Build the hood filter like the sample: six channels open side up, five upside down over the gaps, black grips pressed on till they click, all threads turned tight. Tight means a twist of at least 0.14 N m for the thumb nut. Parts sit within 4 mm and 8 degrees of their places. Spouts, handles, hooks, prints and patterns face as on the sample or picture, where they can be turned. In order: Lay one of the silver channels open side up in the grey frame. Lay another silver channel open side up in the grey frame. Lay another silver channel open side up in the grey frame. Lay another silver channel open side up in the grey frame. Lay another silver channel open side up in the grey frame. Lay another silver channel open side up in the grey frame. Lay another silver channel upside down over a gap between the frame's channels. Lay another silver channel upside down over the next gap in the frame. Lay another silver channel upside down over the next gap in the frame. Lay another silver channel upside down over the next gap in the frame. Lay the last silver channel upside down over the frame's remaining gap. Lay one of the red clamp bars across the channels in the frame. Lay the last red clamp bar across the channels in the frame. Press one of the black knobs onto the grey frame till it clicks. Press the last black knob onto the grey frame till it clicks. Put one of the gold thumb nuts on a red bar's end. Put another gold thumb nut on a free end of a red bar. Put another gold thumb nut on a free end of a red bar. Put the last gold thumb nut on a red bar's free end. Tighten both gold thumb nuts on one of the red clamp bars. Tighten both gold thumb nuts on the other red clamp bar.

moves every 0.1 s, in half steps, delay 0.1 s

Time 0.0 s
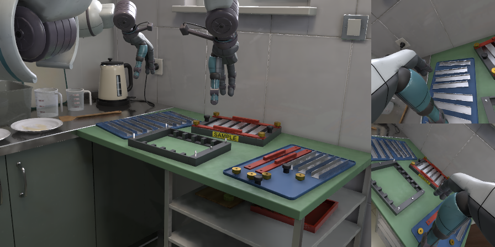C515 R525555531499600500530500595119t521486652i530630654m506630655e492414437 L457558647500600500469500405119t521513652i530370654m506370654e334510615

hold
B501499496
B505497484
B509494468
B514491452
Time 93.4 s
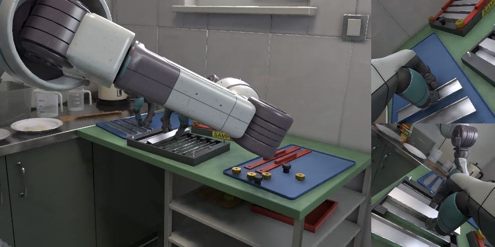C515 R488606601479596519425472560025t522535653i529580654m506580653e544561468 L456612651495600496423493436006t522455653i530428655m506428655e326527635

R499512504
Rt501509498m500498500
hold
hold
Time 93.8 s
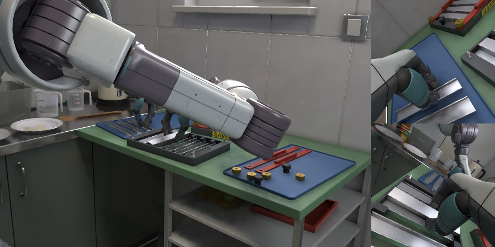C515 R488608601477596516425472560025t522535653i529580654m506580653e543562470 L456612651495600496423493436006t522455653i530428655m506428655e326527635

hold
Re493512498
Re485528498
Re479540498
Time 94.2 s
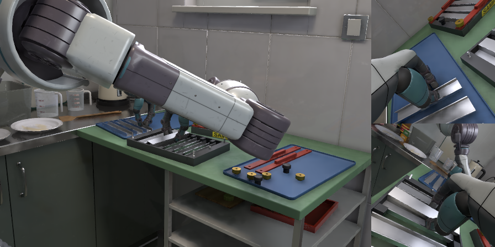C515 R488608601477596516425472560025t522535653i529580654m505580654e543562469 L456612651495600496423493436006t522455653i530428655m506428655e326527635

hold
hold
Rt500509498
hold
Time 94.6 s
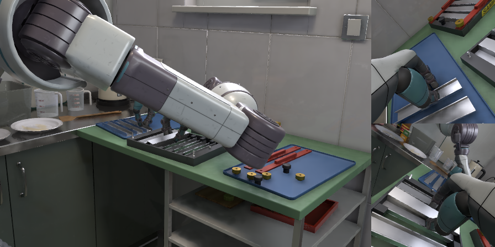C515 R488608601477596516425472560025t522535653i529580654m505580654e540568469 L456612651495600496423493436006t522455653i530428655m506428655e326527635

hold
Rt500506498i500496499m500498499 Li500504500m500503500
Rt500502500i500499500m500499500 Lt500497501i500507500m500505500
Rt500499500i500501500m500501500 Lm500506500
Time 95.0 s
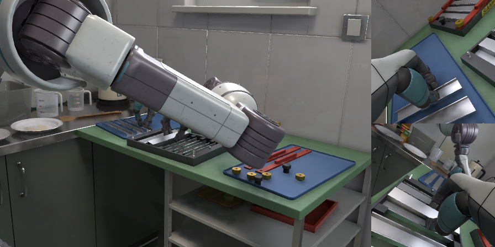C515 R488608601477596516425472560025t521535653i529580654m505580654e540568469 L456612651495600496423493436005t522455653i530430655m506429655e326527635

Lt500496500i500505499m500505499
Rt500499500i500501500m500501500 Lt500499500i500504499m500501500
Ri500501500m500502500 Lt501492497i500507497m500502498
Rt501498500i500502500m500502500 Lt501485495i500511496m500504498
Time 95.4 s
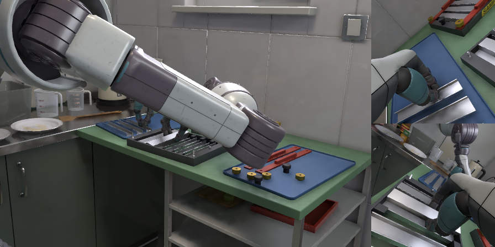C515 R488608601477596516425472560028t521533653i529581654m505582654e540568469 L456612651495600496423493436000t522454654i530434655m506433655e326527635

Ri500502500m500502500 Lt502481493i499513495m501505497
hold
Rt500498500 Lm501506497
R500496500 L500496500
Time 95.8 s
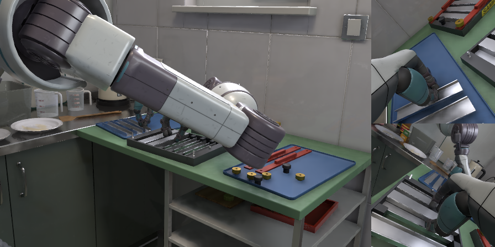C515 R488608601477596516425472560031t522532653i529583654m505584654e540567469 L456612651495600496423493436000t521452653i529435655m506434654e326527635

R500478500 L500482500
R500452500499500502500 L500464500
R501424498497504505500i500501500m500501500 L500444500
R505408496496506507500 L502432499
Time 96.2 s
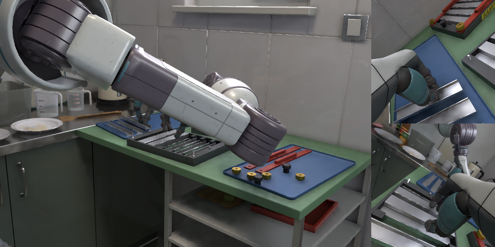C515 R488602601476596515426472561032t522531653i529583654m505584654e541566470 L456607651495600496423493436000t521452653i529435655m506434654e326526635

R510402493492514517500 L505424495495496497500
R514402490486520525500i500501500 L511422487488494495500
R515404486483524530500e519470480 L517420481481492493500e499474502
R515402487484524532500e519466480 L523420477477490492500e504474505
